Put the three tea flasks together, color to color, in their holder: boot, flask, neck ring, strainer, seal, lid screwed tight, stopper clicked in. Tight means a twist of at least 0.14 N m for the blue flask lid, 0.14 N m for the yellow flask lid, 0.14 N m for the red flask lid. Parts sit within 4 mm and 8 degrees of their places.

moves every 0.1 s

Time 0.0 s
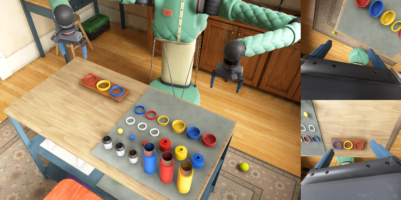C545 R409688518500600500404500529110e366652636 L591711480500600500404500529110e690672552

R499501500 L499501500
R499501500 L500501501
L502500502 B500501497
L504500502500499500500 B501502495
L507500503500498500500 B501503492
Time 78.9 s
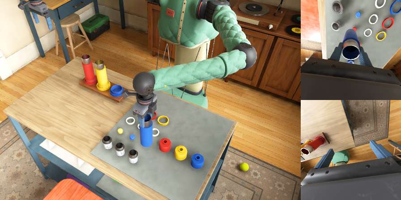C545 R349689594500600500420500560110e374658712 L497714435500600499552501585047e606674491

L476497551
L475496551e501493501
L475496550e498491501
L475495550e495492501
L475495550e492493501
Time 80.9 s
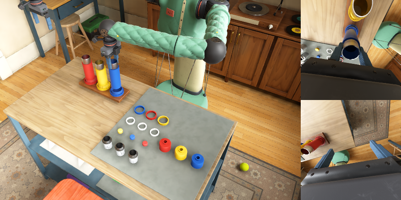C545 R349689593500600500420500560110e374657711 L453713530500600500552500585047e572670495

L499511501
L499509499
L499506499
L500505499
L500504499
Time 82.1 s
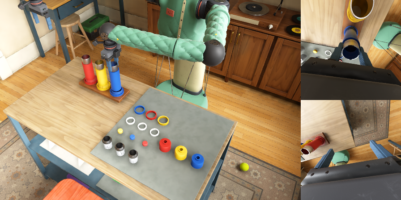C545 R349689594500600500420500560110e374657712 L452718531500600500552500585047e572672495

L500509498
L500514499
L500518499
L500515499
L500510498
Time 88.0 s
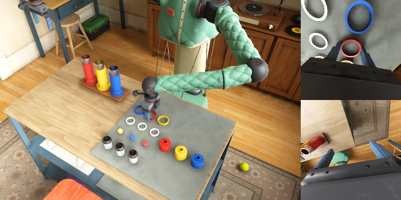C545 R349689593500600500420500560110e373657712 L503765487500600500552500585058e626695493

hold
L500502499
L500501499
L500497499
L500489499
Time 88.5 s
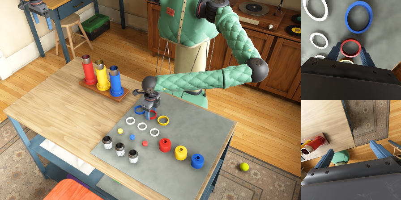C545 R349689593500600500420500560110e373657712 L503764487500600500552500585058e626695493

L498477500
L494466502e502482499
Re501501506 L487457507e494477498
L481455512e486476497
L473455517
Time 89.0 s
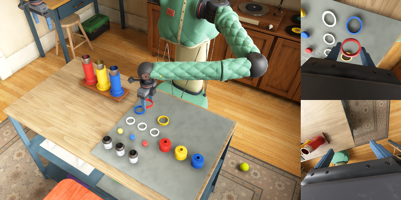C545 R349689594500600500420500560110e373657712 L497743491500600499552501585058e622687492

L468459521
L465464523
L463467524e465481499
L461468526e463480500
L461470527e461478502
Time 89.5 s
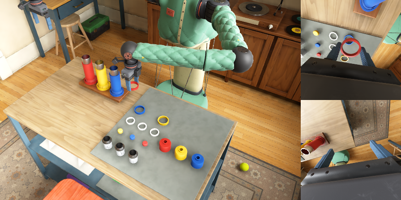C545 R349689593500600500420500560110e373657712 L480725502500600500552500585058e603679491

L460472528
L458475529
L458476530
L459479530e456482509
L457480532e455481511
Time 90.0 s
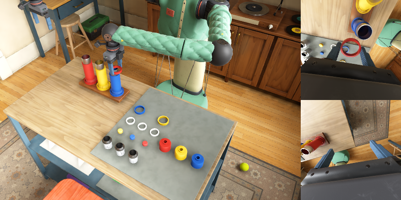C545 R349689593500600500420500560110e373658712 L456710520501600500552500585058e579671493

L456482532e454483513
L457486533e454485515
L458490533e454487517
L456493535e451489520
L455496536e451491522
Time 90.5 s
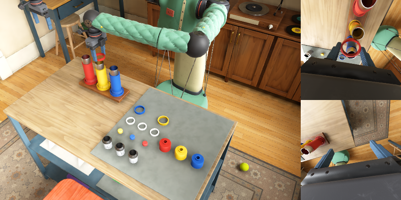C545 R349689594500600500420500560110e373657712 L433703538501600500552500585058e554665501

L456502536e453494523
L457507535e455496524
L464512530e461499522
L471515525e468501519
L479516517e477503514
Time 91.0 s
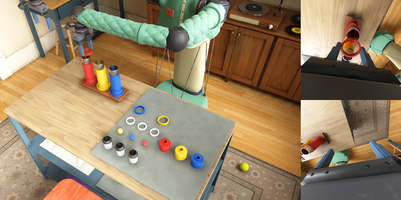C545 R349689594500600500420500560110e374657711 L413708554501600499552500585058e532665512

L486516510e486503509
L491515506
L495513504
L498511501
L499509499
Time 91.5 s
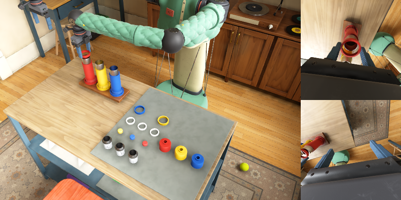C545 R349689594500600500420500560110e374657711 L410714557500600500552500585058e528668515

L500507498
L500506498
hold
L500504499
hold
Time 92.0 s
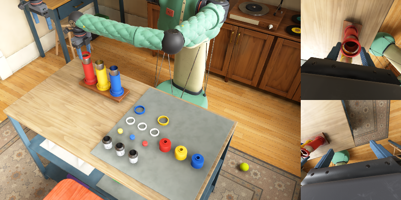C545 R349689594500600500420500560110e374657711 L410716557500600500552500585058e528670514

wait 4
L500501498
hold
hold
L501501499
hold
hold
L500502499
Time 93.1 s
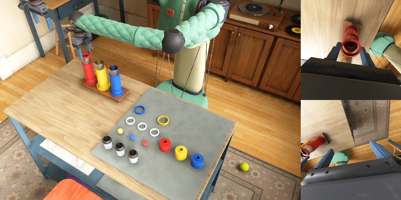C545 R349689593500600500420500560110e374657711 L410715557500600500552500585058e528670514

L500504499
L500506499
L500508499
L500512499
L500517499
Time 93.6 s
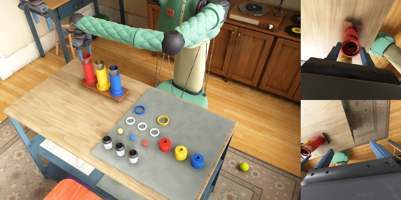C545 R349689594500600500420500560110e374657711 L410718557500600499552500585058e528671514

L500519498
L500519498
L500515499e498502501
L500510499e499498501
Le499497501
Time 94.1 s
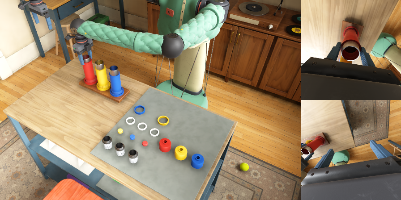C545 R349689593500600500420500560110e374657711 L410726557500600500552500585058e528675514

hold
hold
hold
L500502499501500500512
hold
L500502498500500500500
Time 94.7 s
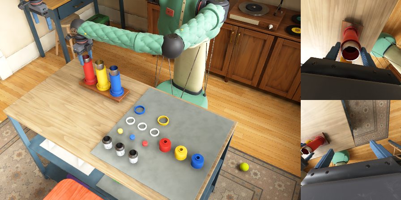C545 R349689593500600500420500560110e373657711 L410726557500600500552500585070e528676514

hold
L500500499
L500496499
L500489499
L501476498
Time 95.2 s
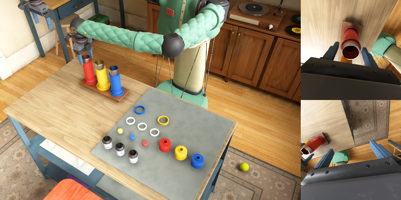C545 R349689593500600500420500560110e373657711 L410724557500600500552500585070e528674514

L502464497500500500503e501474503
L506453494e504468502
L511449491e510469499
L519454484e517473494
L528461477e527478488
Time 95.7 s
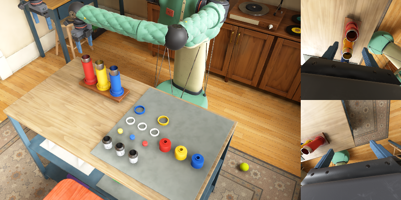C545 R349689594500600500420500560110e373657711 L415700554500600499552500585073e533662513

L537479470e536487482
L543494465e543494478
L544509464e546502477
L544517465e546508478
L542524467e546511480
